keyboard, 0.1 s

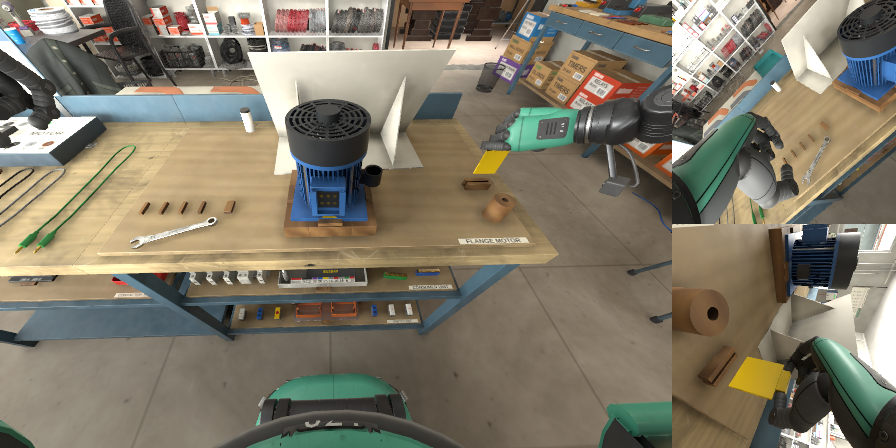R 363 286 457, -2 64 77, -100 0 -3, 16, tips 16 23 106, 18 63 108, 6 45 63, -10 43 56, -22 42 51. L -335 136 225, 0 100 -1, -15 -1 -99, 13, tips 17 -27 106, 18 -67 108, 6 -43 74, -10 -40 66, -22 -39 59. Base. Head -2 43. Camera 410, 0 78 63, 100 0 0

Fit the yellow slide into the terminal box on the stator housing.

R> w5 x15 B -6 0 0.0
